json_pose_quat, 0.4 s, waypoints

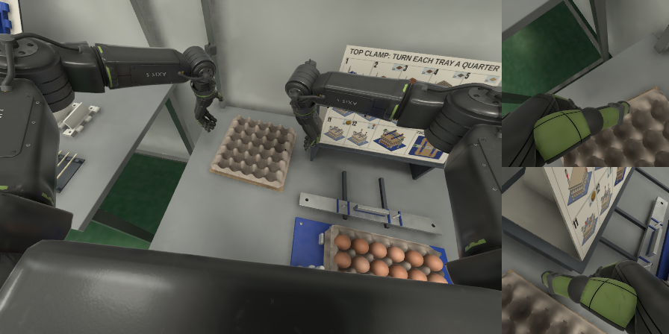R 536 -102 902, 19 35 -92, -12 -92 -38, 23, tips 79 53 100, 21 91 126, 4 91 125, -13 90 121, -33 89 109. L 569 156 913, 9 -56 -83, -12 -83 54, 22, tips 82 -54 98, 21 -91 125, 4 -91 125, -13 -90 121, -33 -89 109. Base. Camera 92 8 1412, 50 5 -86, 10 -99 0
{"right": {"position": [0.536, -0.102, 0.902], "rotation": [0.187, -0.976, 0.079, -0.084], "gripper": 0.023, "thumb": [0.079, 0.053, 0.100], "index": [0.021, 0.091, 0.126], "middle": [0.004, 0.091, 0.125], "ring": [-0.013, 0.090, 0.121], "little": [-0.033, 0.089, 0.109]}, "left": {"position": [0.569, 0.156, 0.913], "rotation": [0.288, 0.955, -0.044, 0.060], "gripper": 0.022, "thumb": [0.082, -0.054, 0.098], "index": [0.021, -0.091, 0.125], "middle": [0.004, -0.091, 0.125], "ring": [-0.013, -0.090, 0.121], "little": [-0.033, -0.089, 0.109]}, "base": [0.000, 0.000, 0.000]}

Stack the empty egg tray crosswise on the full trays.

{"right": {"position": [0.576, -0.089, 0.817], "rotation": [0.143, -0.978, 0.119, -0.090], "middle": [0.004, 0.090, 0.126], "ring": [-0.012, 0.090, 0.121]}, "left": {"position": [0.625, 0.171, 0.830], "rotation": [0.309, 0.946, -0.084, 0.054], "index": [0.021, -0.090, 0.125], "little": [-0.033, -0.090, 0.109]}}
